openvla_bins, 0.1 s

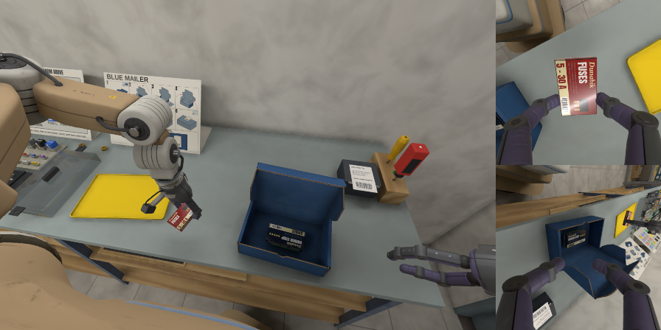R 284 179 395, -62 21 76, -68 -62 -38, 36, tips 0 -26 146, 0 26 147. L -173 126 607, 2 64 77, -85 -40 35, 42, tips 0 29 145, 0 -29 146. Base. Head 25 47. Camera 1508, 0 -68 -73

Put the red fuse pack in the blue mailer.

128 128 128 128 128 128 72 128 128 128 128 128 128 145 131 123 129 123 121 55 128 128 128 128 128 128 128 128 128 128 128
